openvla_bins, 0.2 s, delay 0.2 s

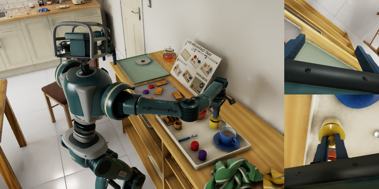R 412 114 1400, 7 83 55, -61 47 -64, 16. L -232 -238 1784, 7 84 54, -72 -33 60, 110. Base. Camera 976, -6 -84 -55

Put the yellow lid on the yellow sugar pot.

128 131 130 128 128 128 25 128 128 128 128 128 128 255 128 128 128
